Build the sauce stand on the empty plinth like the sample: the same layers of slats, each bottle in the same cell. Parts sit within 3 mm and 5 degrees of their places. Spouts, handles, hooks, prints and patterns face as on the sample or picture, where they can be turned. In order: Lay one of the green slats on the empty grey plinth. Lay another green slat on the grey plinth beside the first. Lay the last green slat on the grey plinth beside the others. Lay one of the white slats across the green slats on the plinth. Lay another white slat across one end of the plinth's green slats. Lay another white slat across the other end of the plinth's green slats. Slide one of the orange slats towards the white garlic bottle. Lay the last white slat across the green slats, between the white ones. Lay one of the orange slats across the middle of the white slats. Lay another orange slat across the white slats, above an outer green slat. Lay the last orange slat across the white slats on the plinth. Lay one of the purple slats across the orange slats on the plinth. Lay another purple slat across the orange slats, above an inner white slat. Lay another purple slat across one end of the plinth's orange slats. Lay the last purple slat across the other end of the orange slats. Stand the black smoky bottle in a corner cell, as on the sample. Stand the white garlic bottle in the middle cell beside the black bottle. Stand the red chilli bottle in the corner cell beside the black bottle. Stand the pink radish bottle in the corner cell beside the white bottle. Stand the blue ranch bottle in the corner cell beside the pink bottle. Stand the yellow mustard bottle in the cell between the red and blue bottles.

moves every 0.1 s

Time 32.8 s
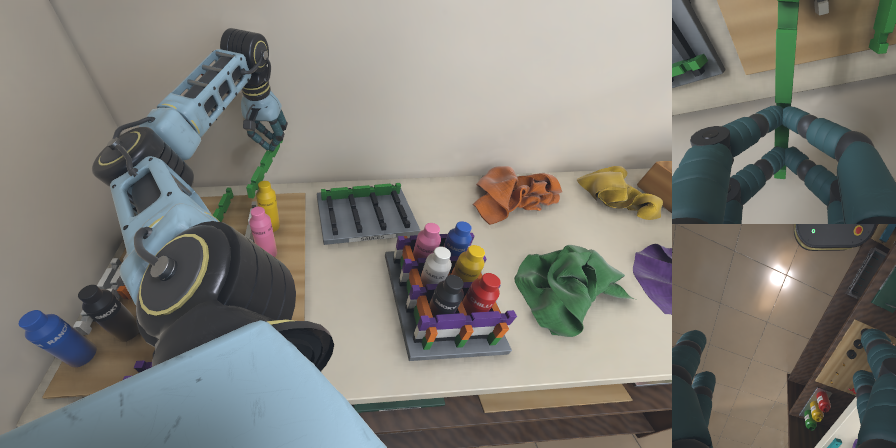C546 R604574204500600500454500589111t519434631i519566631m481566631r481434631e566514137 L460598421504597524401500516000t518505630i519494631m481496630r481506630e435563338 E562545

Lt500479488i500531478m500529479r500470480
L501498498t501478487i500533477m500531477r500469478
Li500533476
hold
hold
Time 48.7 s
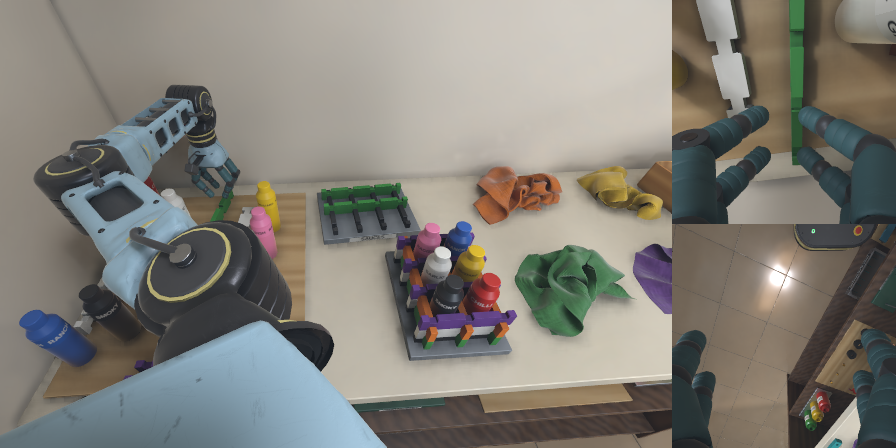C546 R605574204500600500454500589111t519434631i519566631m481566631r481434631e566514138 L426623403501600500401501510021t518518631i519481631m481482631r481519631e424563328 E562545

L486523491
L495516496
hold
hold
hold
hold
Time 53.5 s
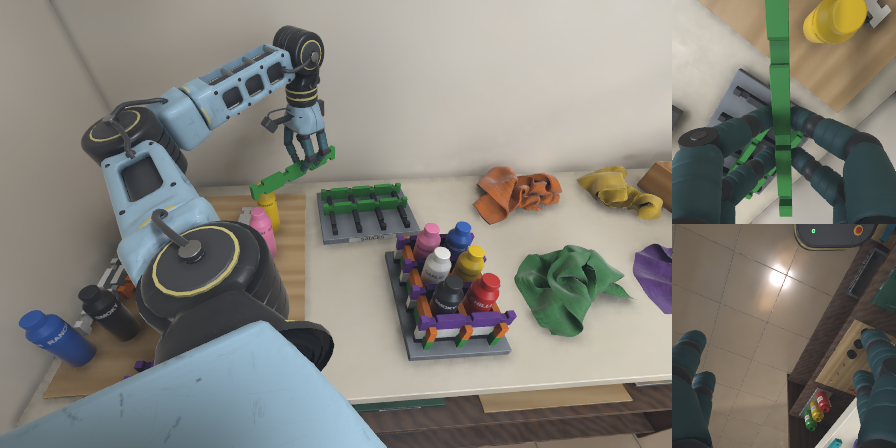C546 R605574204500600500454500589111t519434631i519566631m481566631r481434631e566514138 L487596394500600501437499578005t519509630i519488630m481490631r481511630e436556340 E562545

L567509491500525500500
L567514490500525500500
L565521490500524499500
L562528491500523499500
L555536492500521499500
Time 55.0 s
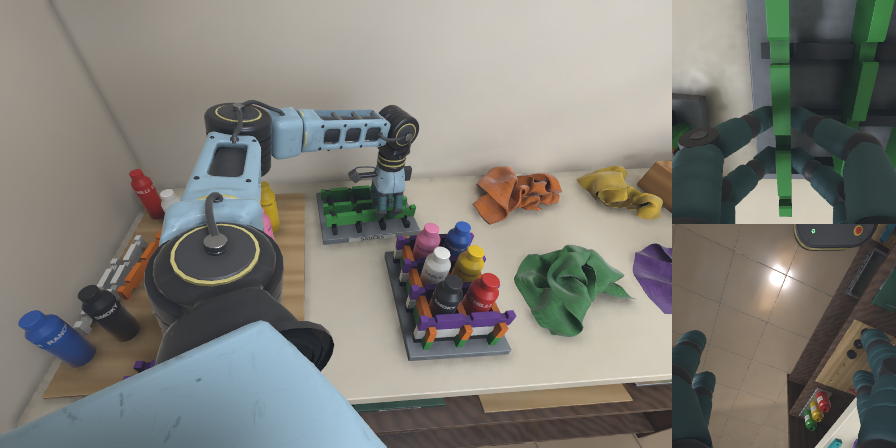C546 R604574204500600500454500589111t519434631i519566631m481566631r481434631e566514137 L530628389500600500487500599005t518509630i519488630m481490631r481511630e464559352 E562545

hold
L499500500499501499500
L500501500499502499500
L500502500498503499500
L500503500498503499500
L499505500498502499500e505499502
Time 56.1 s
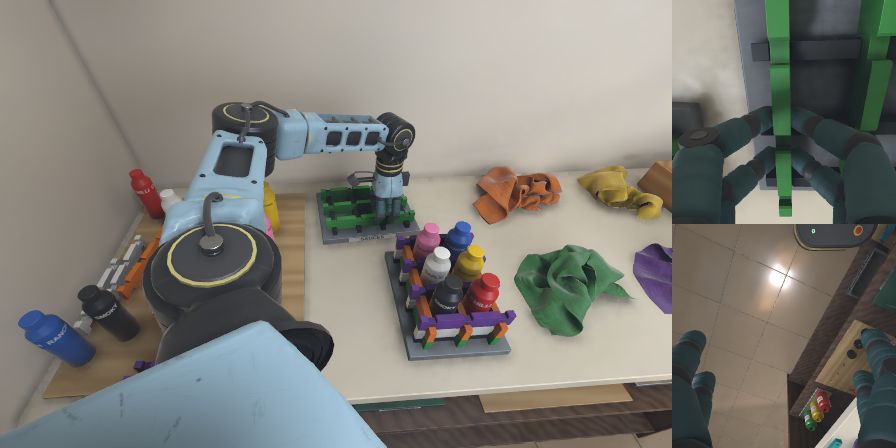C546 R604574204500600500454500589111t519434631i519566631m481566631r481434631e566514137 L530633389501600496492504600005t518509630i519488630m481490631r481511630e466559352 E562545

L499504499
L499502499
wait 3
Lt500486493i500525486m500525486r500476487
Lt500501500i500501500m500501500r500501500
Lt500502500i500498500m500498500r500502500
Lt500503500i500496500m500496500r500504500
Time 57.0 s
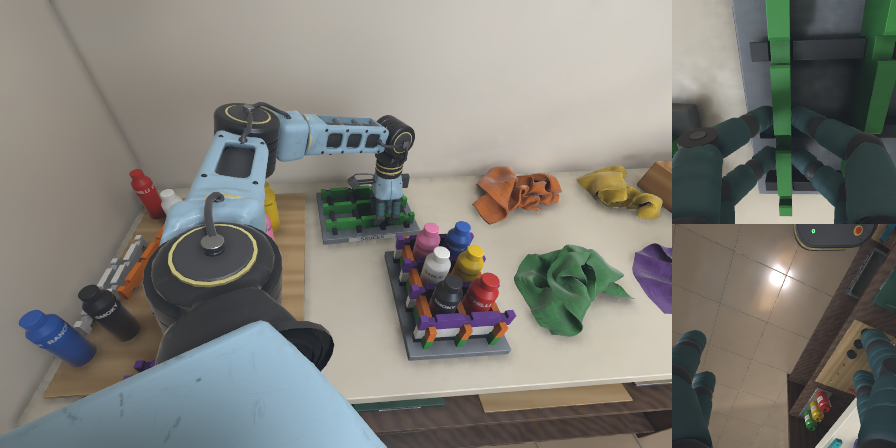C546 R604574204500600500454500589111t519434631i519566631m481566631r481434631e566514138 L530634390501600496492504600009t518512630i519486631m481488631r481513631e467560352 E562545

Lt500510500i500490500m500489500r500510500
Lt500518500i500483500m500482499r500517500
Lt500514500i500488500m500487499r500512500
Lt500507501i500494500m500493500
Lr500502500
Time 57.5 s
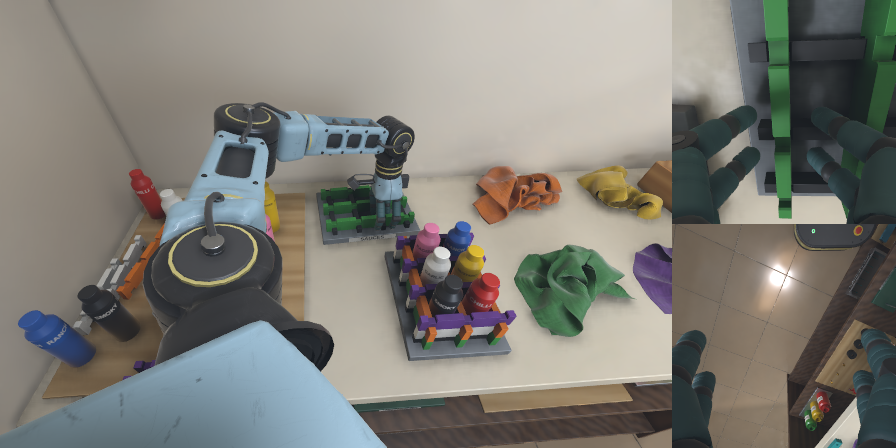C546 R604574204500600500454500589111t519434631i519566631m481566631r481434631e566514137 L530634389501600496492504600040t518528631i519472631m481472631r481527631e466560352 E562545

hold
L499496499
L499489499
L495478499500502500500
L487466500500507500500
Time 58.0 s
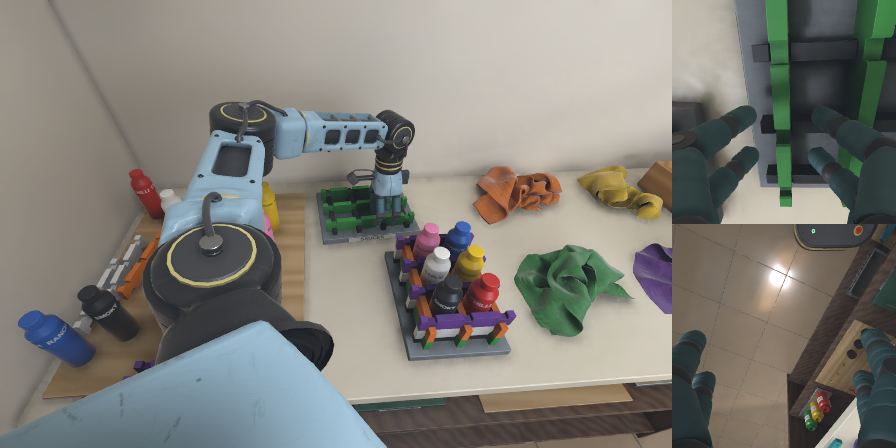C546 R604574204500600500454500589111t519434631i519566631m481566631r481434631e565514137 L529630389501600496493504600040t518528631i519472631m481472631r481528631e465559352 E562545

L478461501501512500500
L470463503501515500500
L466469503500517500500
L465475503500518500500
L466479503500518501500
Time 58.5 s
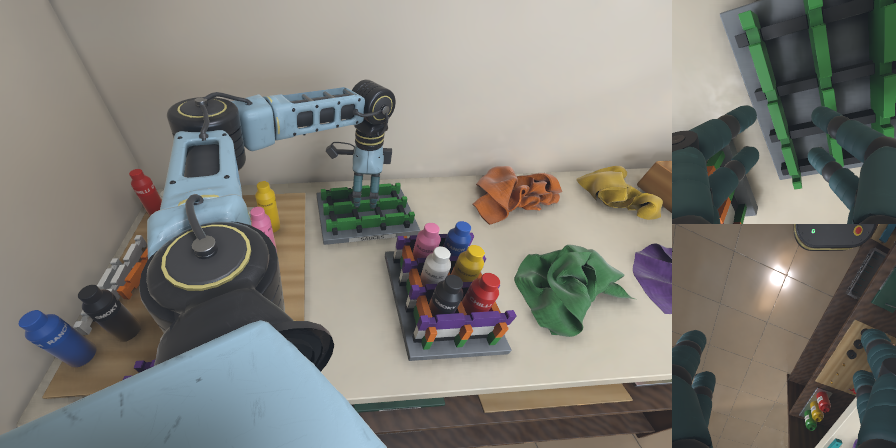C546 R604574204500600500454500589111t519434631i519566631m481566631r481434631e566514137 L517616391501600497516503599040t518528631i519472631m481472631r481528631e455556349 E562545

L467482503500518501500
L467484503500517500500
L467485502500517500500
L468486503501517500500
L468486503501517501500
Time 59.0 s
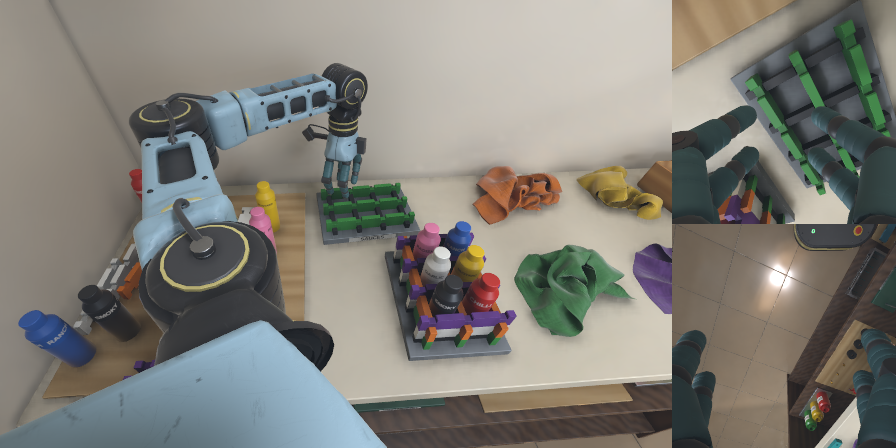C546 R604574204500600500454500589111t519434631i519566631m481566631r481434631e566514137 L503610393500600498541502591040t518528631i519472631m481472631r481528631e445555345 E562545

L469487503501516501500
L469488502500516500500
L469489502500516500500
L469489502500516500500
L470489502500515500500e486502491
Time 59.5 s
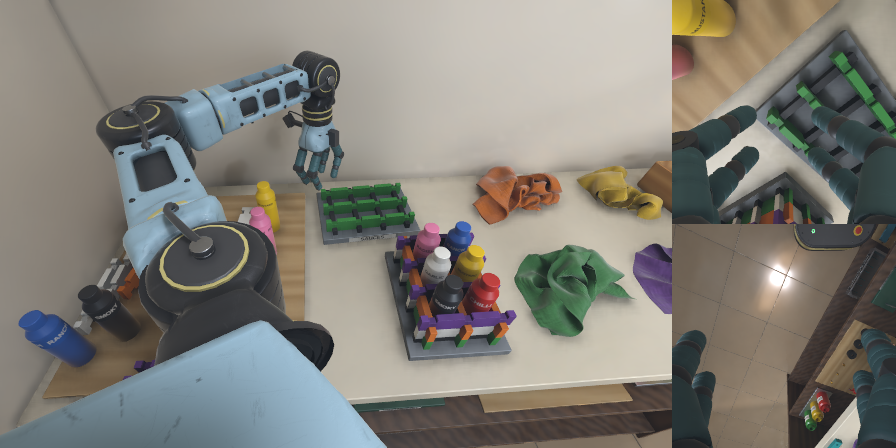C546 R604574204500600500454500589111t519434631i519566631m481566631r481434631e566514137 L490605395500600498561502579040t518528631i519472631m481472631r481528631e438555341 E562545

L470490502501515500500e486502491
L471491502501515500500e488502492
L471491502501515500500e488501491
L471491502500515500500e490501492
L471491502500515500500e491501492
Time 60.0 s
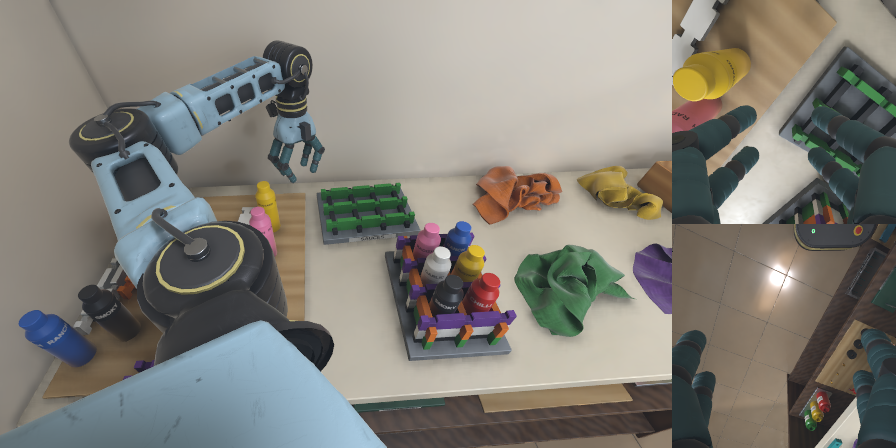C546 R604574204500600500454500589111t519434631i519566631m481566631r481434631e566514138 L478601396500600499577501564040t518528631i519472631m481472631r481528631e432555337 E562545

L472491502500515501500
L472491502501514500500
L472491502501514500500
L472492502501514500500
L472492502500515500500
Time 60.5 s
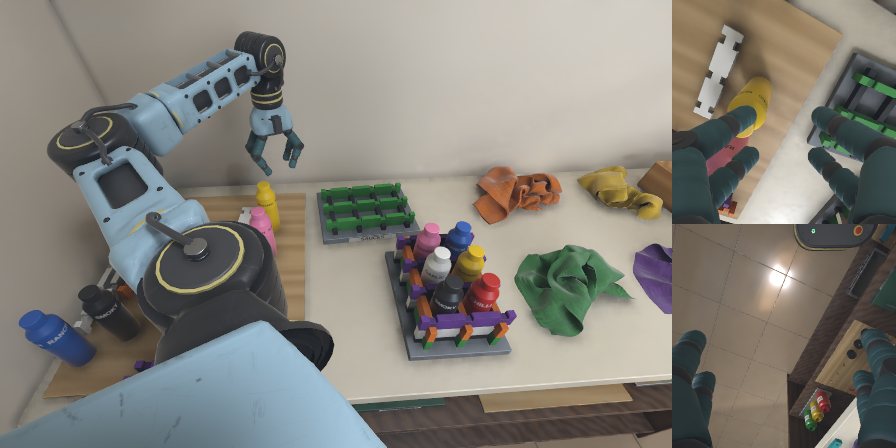C546 R605574204500600500454500589111t519434631i519566631m481566631r481434631e566514138 L466598398500600500589500546040t518528631i519472631m481472631r481528631e428555333 E562545

L473493502500515500500
L473492502500514500500
L473493502501514500500
L473493502501514500500e494502495
L473495502501514500500
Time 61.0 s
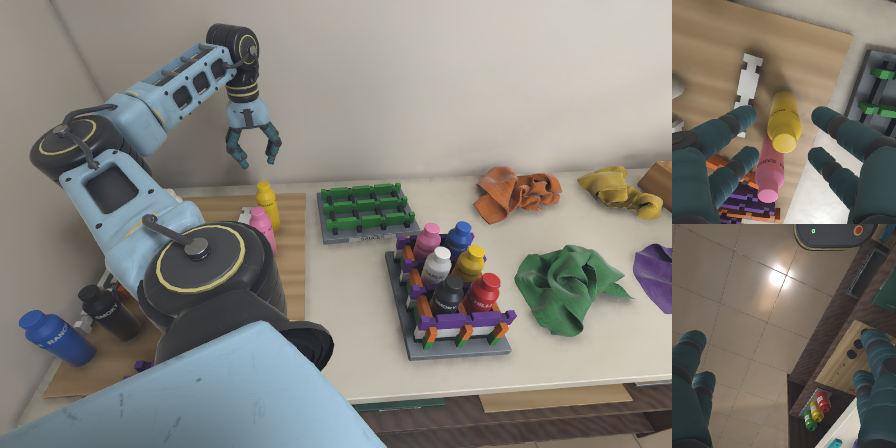C546 R605574204500600500454500589111t519434631i519566631m481566631r481434631e566514138 L455595399500600500597500525040t518528631i519472631m481472631r481528631e426555331 E562545

L472501502500514500500
L471510502500514500500
L473523502500514500500
L476537502501513500500
L480549501501510500500e495509493
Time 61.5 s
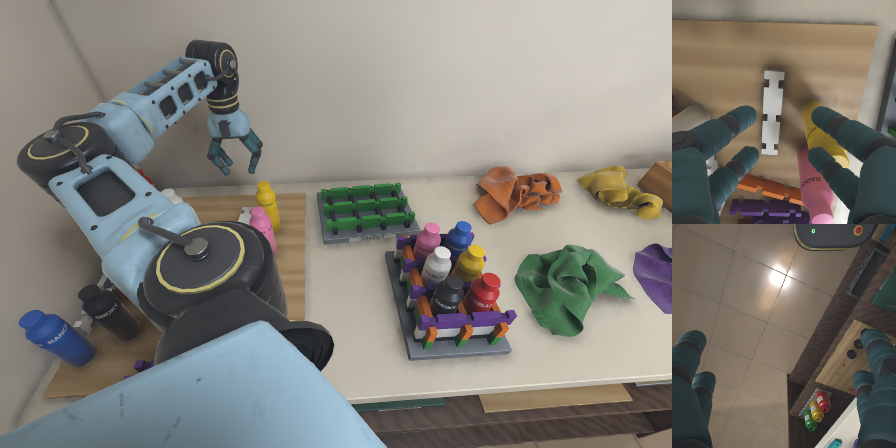C546 R605574204500600500454500589111t519434631i519566631m481566631r481434631e566514138 L444604401500600500600500506040t518528631i519472631m481472631r481528631e423556328 E562545

L486556500501507500500e497510497
L491556499500504500500e499512497
L495552499
L498543499501501500500
L499531499
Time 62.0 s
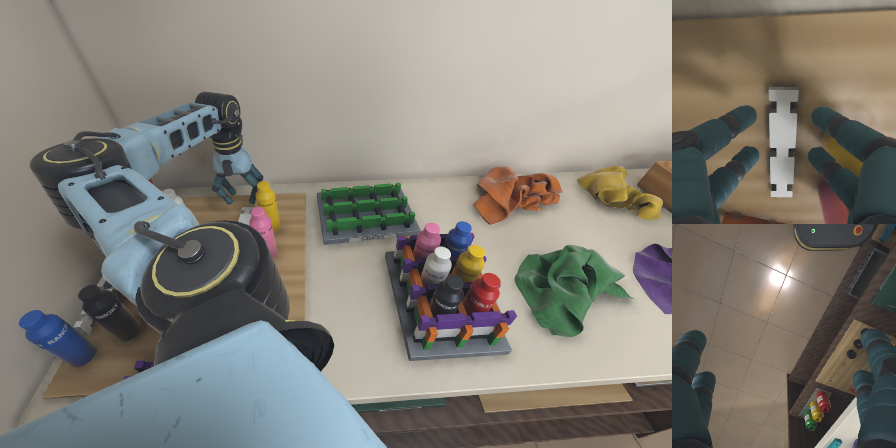C546 R605574204500600500454500589111t519434631i519566631m481566631r481434631e566514137 L441626401500600500600500500040t518528631i519472631m481472631r481528631e423560328 E562545

L499518498
hold
L500502498
hold
L500499499
hold
L500500499
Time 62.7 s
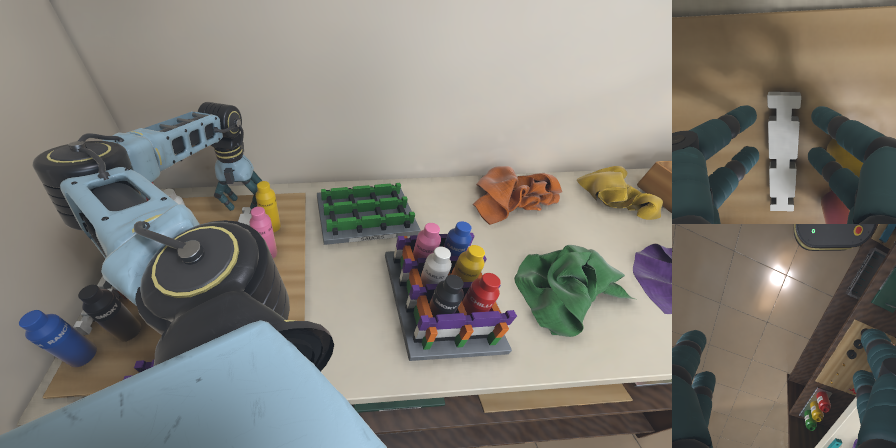C546 R605574204500600500454500589111t519434631i519566631m481566631r481434631e566514138 L441630401500600500600500500040t518528631i519472631m481472631r481528631e423560328 E562545

L500505499500501500500
L500511500
L500517500
L500521500
L499521499500500501500
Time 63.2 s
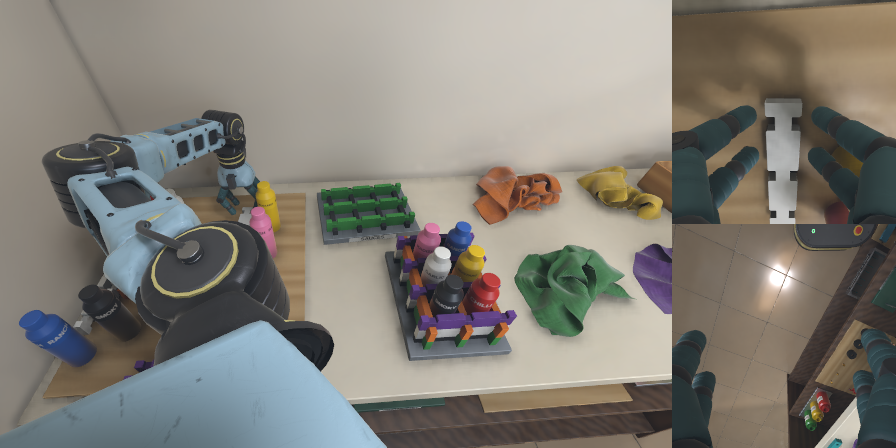C546 R605574204500600500454500589111t519434631i519566631m481566631r481434631e566514138 L441635402500600500600500499040t518528631i519472631m481472631r481528631e425561329 E562545

L499517499
Le502505502
hold
L500500498
hold
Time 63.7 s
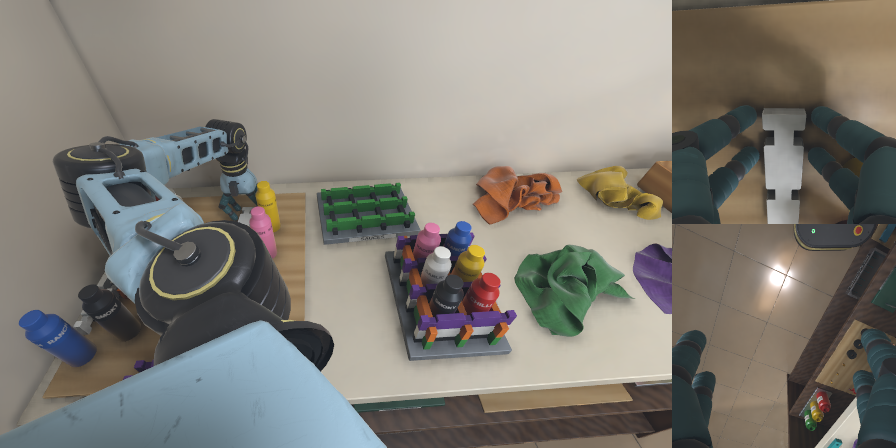C546 R605574204500600500454500589111t519434631i519566631m481566631r481434631e566514138 L441639402500600500600500499040t518528631i519472631m481472631r481528631e426562330 E562545

hold
Lt501500499
Lt500494500i500505500m500505500r500496500
Lt500495500
Lt500495500m500505500r500496500
Lt500495500i500505500m500505500r500496500
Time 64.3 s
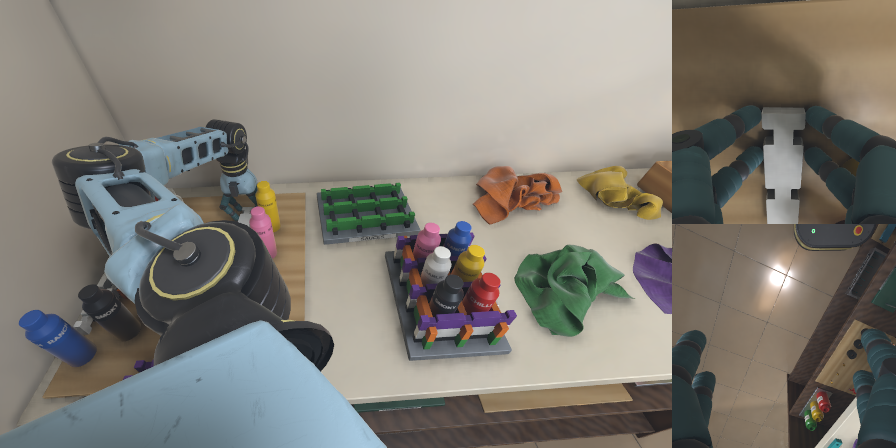C546 R605574204500600500454500589111t519434631i519566631m481566631r481434631e566514138 L441639402499600500600501499031t518523631i519476631m481476631r481525631e425562330 E562545

Lt500495500m500505500r500496500
Lt500500499i500499500m500501500r500496500
Lt500494498i500508498m500508498r500493498
Lt500484494i500524491m500523491r500478492
Lt500476490i500536482m500536482r500466483
Lt500474488i500538479m500538478r500464480
hold
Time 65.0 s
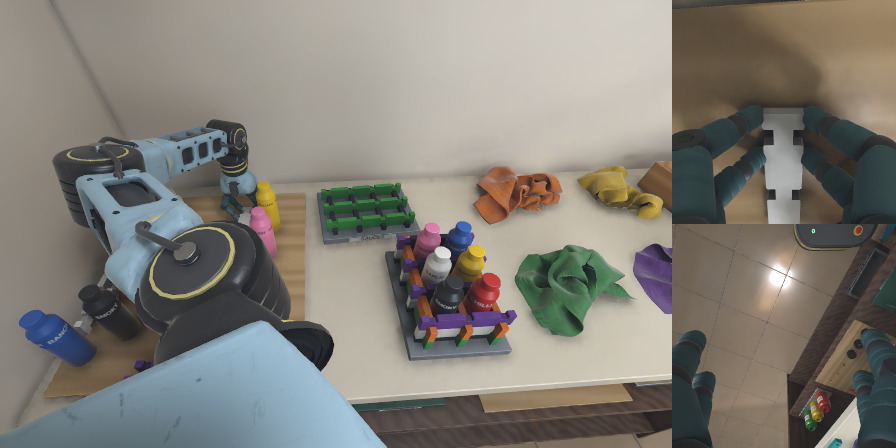C546 R605574204500600500454500589111t519434631i519566631m481566631r481434631e566514138 L441639402499600500600501499025t519520630i519478631m481479631r481520630e426562330 E562545

Lt500476489
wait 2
L500496499
L500490499
L500481499
L499471499
L500468499
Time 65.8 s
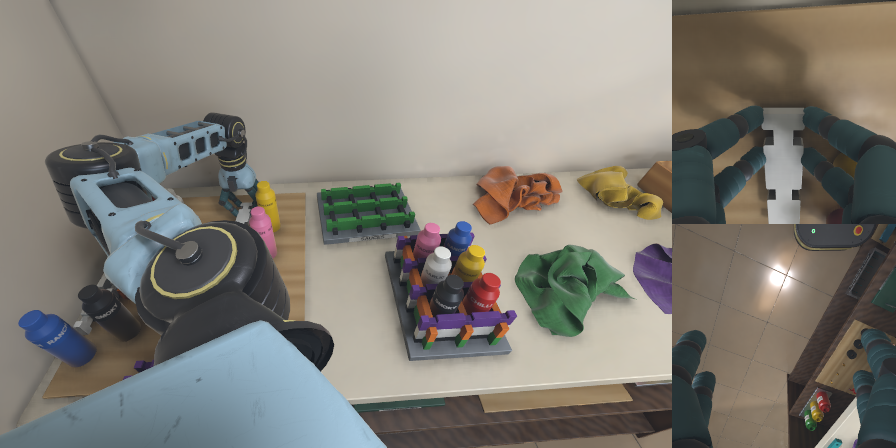C546 R605574204500600500454500589111t519434631i519566631m481566631r481434631e566514138 L441634402499600500600501499025t519520630i519479631m481479631r481520630e425561329 E562545

L500473498
L500482498
hold
hold
hold
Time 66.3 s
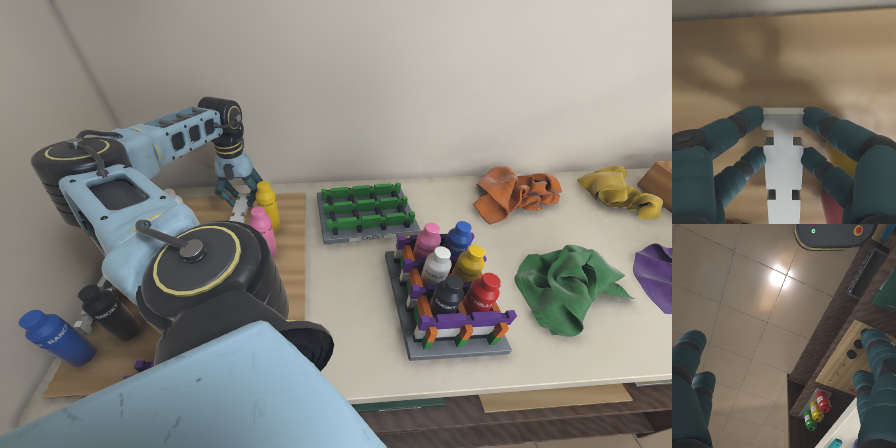C546 R605574204500600500454500589111t519434631i519566631m481566631r481434631e566514138 L441627402499600500600501499025t519520630i519479631m481479631r481520630e424559328 E562545

hold
L500492499
L500484499
L500470498e498499498
L501457498
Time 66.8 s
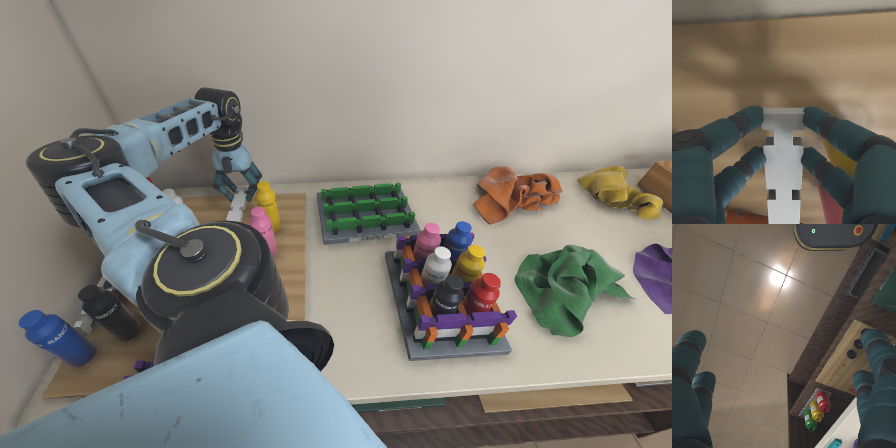C546 R605574204500600500454500589111t519434631i519566631m481566631r481434631e566514138 L441621402499600500600501499025t519520630i519479631m481479631r481520630e423559327 E562545

L503448497
L506446494
L513453490
L520464486499500500500e499496499
L531477481e498500497
